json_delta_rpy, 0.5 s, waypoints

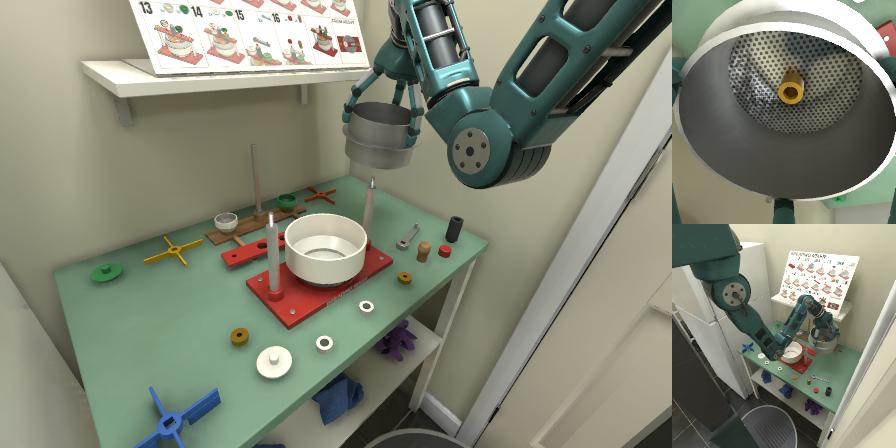R 490 -97 1077, 23 -2 -97, -53 83 -14, 139, tips 0 -77 153, 67 39 153, -67 39 153. Base. Camera 1 360 1237, 68 -50 -53, -55 -83 6

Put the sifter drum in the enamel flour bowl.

{"arm": {"position": {"x": -51.5, "y": 105.2, "z": 31.9}, "rotation": {"roll": 1.0, "pitch": -1.0, "yaw": 0.4}, "grip": 0.84, "thumb": {"thumb_x": 0.0, "thumb_y": 34.6, "thumb_z": 3.1}, "index": {"index_x": -48.8, "index_y": -28.3, "index_z": -2.1}, "middle": {"middle_x": 48.8, "middle_y": -27.7, "middle_z": -1.2}}}
